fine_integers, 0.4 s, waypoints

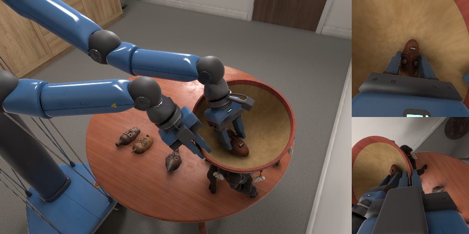R 758 179 1027, 54 20 -82, -42 -78 -47, 13. L 804 287 979, 42 -8 -90, -34 -94 -7, 47. Camera 934 -159 1557, -41 55 -72, 85 53 -8
75843,17852,102674,-25738,7849,-6771,1261,80412,28690,97909,30107,-5470,6848,4731

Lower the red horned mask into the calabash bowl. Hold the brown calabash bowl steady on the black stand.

75841,17912,102762,-25622,7797,-6792,1007,80298,28962,102932,30094,-5466,6895,4284
